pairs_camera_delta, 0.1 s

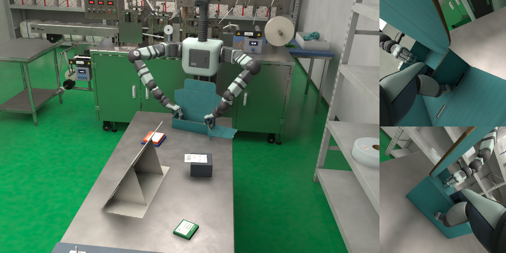R -81 -58 2336, 19 91 36, 92 -3 -39, 11, tips 13 31 102, 16 55 106, 3 55 106, -10 56 102. L 128 2 2287, -3 90 44, 82 27 -50, 0, tips 14 -30 106, 19 -41 105, 3 -42 104, -10 -38 101. Base. Camera 1814, 3 -90 -44

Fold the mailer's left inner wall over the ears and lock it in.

R: position x=+0 y=+0 z=-2 rotation rx=-0.1 ry=+0.3 rz=-0.2 grip=-11 thumb thumb_x=+4 thumb_y=+30 thumb_z=-17 index index_x=+0 index_y=-25 index_z=-11 middle middle_x=+1 middle_y=-13 middle_z=-6 ring ring_x=+1 ring_y=-6 ring_z=-2 | L: position x=+1 y=+10 z=+7 rotation rx=+0.6 ry=-0.1 rz=+0.3 thumb thumb_x=+1 thumb_y=-18 thumb_z=-6 index index_x=-2 index_y=+7 index_z=-3 middle middle_x=+0 middle_y=+1 middle_z=+0 ring ring_x=+0 ring_y=+0 ring_z=+0 | base forward=+0 left=+0 turn_left=+0.0
